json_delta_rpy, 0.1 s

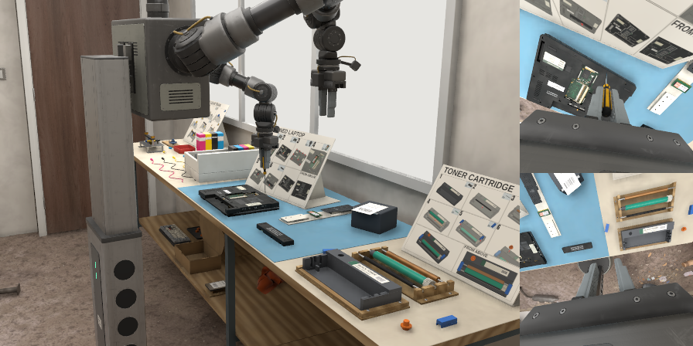R 449 -290 1242, 0 0 -100, -1 -100 0, 30. L 558 270 959, 0 0 -100, 25 -97 0, 14. Base. Camera -498 -1609 1457, 47 85 -24, 88 -48 0

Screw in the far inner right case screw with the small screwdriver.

{"left": {"position": {"x": 0.3, "y": -0.7, "z": 0.0}, "rotation": {"roll": 0.0, "pitch": -0.2, "yaw": 12.3}, "grip": 0.00}}
